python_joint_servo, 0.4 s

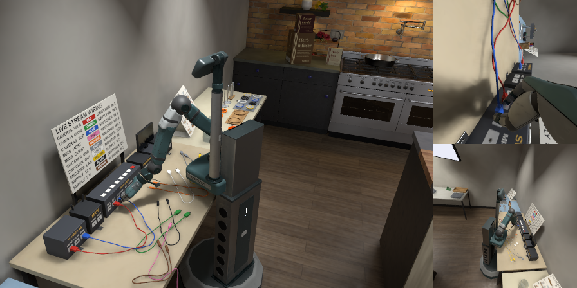R joints -70 35 125 -35 -59, 268 513 904, 65 27 -71, -40 92 -2, 6, tips 17 31 124, 15 61 126, 7 45 63. Torso joints 647. Base. Camera -1059 1298 2043, 58 -66 -48, -74 -67 3
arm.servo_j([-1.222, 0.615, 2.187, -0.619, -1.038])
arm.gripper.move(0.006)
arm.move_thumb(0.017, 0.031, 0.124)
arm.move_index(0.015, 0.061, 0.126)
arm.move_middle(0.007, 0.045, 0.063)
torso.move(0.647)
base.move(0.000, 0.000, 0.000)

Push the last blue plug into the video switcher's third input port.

arm.servo_j([-1.208, 0.626, 2.174, -0.624, -1.045])
arm.gripper.move(0.000)
arm.move_thumb(0.018, 0.057, 0.113)
arm.move_index(0.021, 0.034, 0.114)
